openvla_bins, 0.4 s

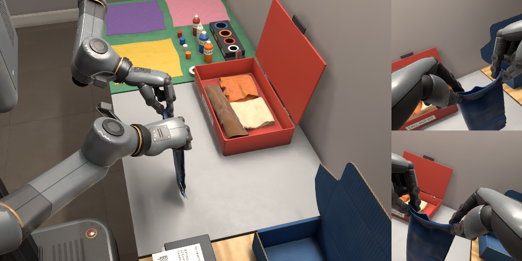R -41 23 964, 19 30 93, 92 -38 -6, 0, tips 15 37 125, 24 51 125, 6 44 68, -13 42 60. L -70 -46 1033, 36 83 43, -93 37 6, 0, tips 14 -40 124, 24 -52 125, 6 -45 64, -14 -43 56. Base. Camera 971, 1 -69 -72

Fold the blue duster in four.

135 119 135 127 126 130 0 128 128 128 128 128 128 128 128 128 128 128 128 134 119 134 126 127 129 1 128 128 128 128 128 128 128 128 128 128 128 128 128 128 128
